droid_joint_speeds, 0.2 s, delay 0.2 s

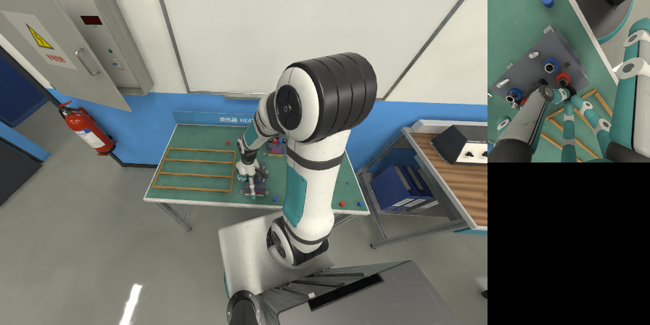R joints -6 12 138 0 30 -64, 405 36 112, 0 0 -100, 35 94 0, 6, tips 0 -11 146, 113 -37 129, 7 8 146, -7 10 146, -110 -35 132. Torso joints 693. Base. Camera 9 167 828, 56 -16 -82, -27 -96 0

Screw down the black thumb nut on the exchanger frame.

[0.01, 0.00, 0.00, -0.01, 0.00, 1.94, 1.00, 0.000, 0.025, -0.020, -0.032, 0.007, 0.028, -0.017, -0.023, -0.015, 0.014, -0.017, -0.015, 0.028, 0.011, 0.028, 0.000, 0.000, 0.000, 0.00]
